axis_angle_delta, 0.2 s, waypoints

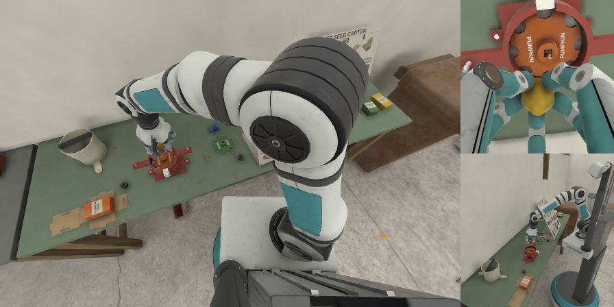R 352 453 1014, 7 10 -99, 62 78 13, 24, tips 0 -19 145, 18 -5 145, 12 17 145, -13 17 146, -19 -5 145. Base. Camera 6 190 1581, 48 1 -87, 2 -100 0

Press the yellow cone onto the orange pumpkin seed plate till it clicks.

position: -1.4 1.6 -1.9; rotation: -0.79 0.55 0.28 7.2; gripper: 2.7; thumb: 0.0 3.3 -2.5; index: -4.2 1.3 -4.1; middle: -2.8 -3.5 -4.0; ring: 2.9 -3.8 -4.3; little: 4.4 1.1 -4.2
base: 0.0 0.0 0.0
